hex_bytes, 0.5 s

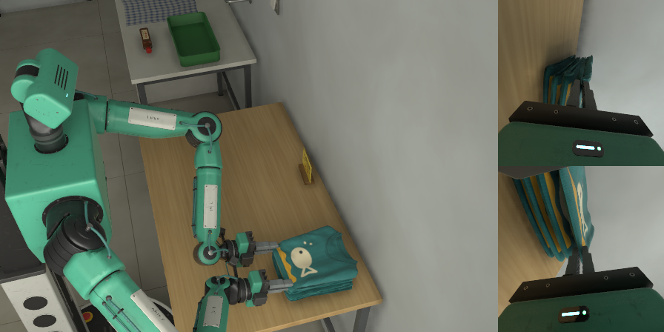R 76 1354 913, 94 21 26, 21 -98 5, 6. L 40 1354 1049, 94 21 26, 20 -98 5, 6. Base. Camera 1438, -2 69 72, 100 3 0

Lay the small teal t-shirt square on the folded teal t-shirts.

80080F7E87EE803801DDC7FD8027E4800800800CF1800800800
